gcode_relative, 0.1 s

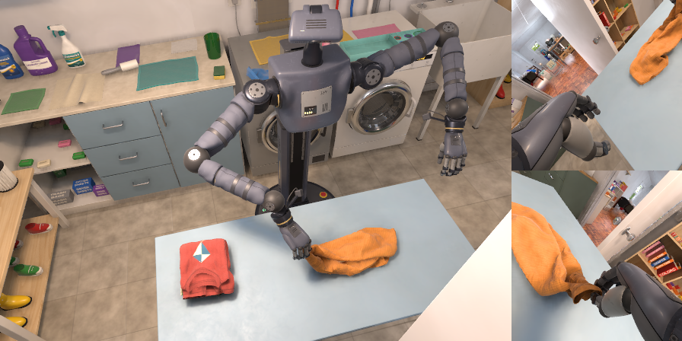R 563 -211 113, 8 4 -100, 89 44 9, 0, tips 16 48 121, 20 62 126, 3 57 124, -12 54 122, -28 57 109. L 430 402 203, 8 -4 -100, -92 37 -9, 51, tips 15 -14 125, 21 -80 125, 4 -80 125, -13 -81 122, -28 -82 110. Base. Camera 1121 -456 1237, -65 13 -75, 26 96 -6

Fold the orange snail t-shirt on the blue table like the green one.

T1 G91 G1 X-0.4 Y-11.9 Z-11.3 A-0.3 B0.8 C0.0 S0.0
T2 G91 G1 X0.0 Y0.0 Z0.0 A0.0 B0.0 C0.0 S50.9
